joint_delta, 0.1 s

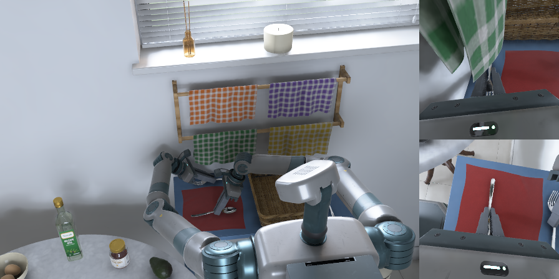R joints 80 2 -88 77 86 -64 -16, 615 206 21, 0 43 -90, 100 0 0, 6. L joints 65 28 -52 42 108 -73 -78, 822 207 17, 19 -77 -61, -97 -24 0, 15. Torso joints 611. Base. Camera -752 311 1364, 81 -5 -58, -10 -99 -5

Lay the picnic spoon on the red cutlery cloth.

R500499500499500499500515 L501499500496501498498494 B500500500
